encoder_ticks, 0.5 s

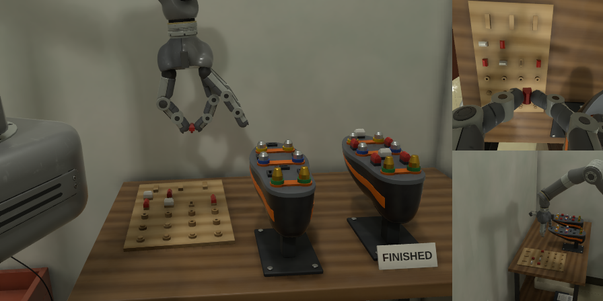R joints -24 41 -21 93 1 57 44, 653 78 203, 2 -3 -100, 47 -88 4, 8, tips 0 -17 176, 30 105 171, 0 14 178, -30 105 171. Torso joints 791. Base. Camera -159 -379 427, 86 40 -30, 41 -91 -3
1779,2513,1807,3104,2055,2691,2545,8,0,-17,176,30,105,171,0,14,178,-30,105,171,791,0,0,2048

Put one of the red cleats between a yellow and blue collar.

1919,2497,1801,3109,2048,2707,2403,0,0,-14,174,30,105,171,0,7,176,-30,106,171,791,0,0,2048
